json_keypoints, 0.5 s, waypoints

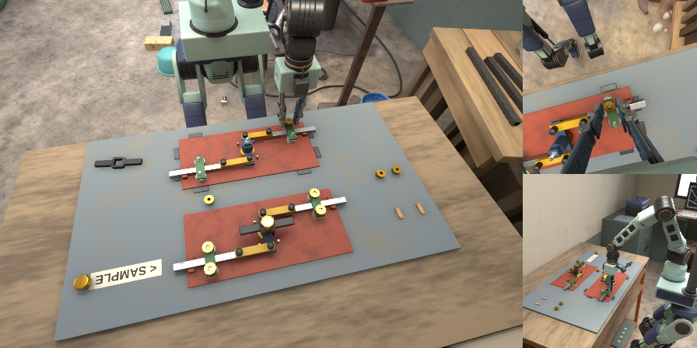R 366 169 65, 1 1 -100, -1 100 1, 30. Base. Camera 863 -27 615, -51 12 -85, 20 98 2
{"arm": {"points": [365.6, 168.0, 185.1, 366.5, 144.0, 64.9, 366.1, 193.6, 65.2]}, "base": [0.0, 0.0, 0.000]}

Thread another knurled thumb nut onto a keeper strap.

{"arm": {"points": [389.3, 199.6, 228.2, 401.8, 176.9, 108.1, 377.8, 223.7, 108.3]}, "base": [0.0, -0.6, 0.000]}
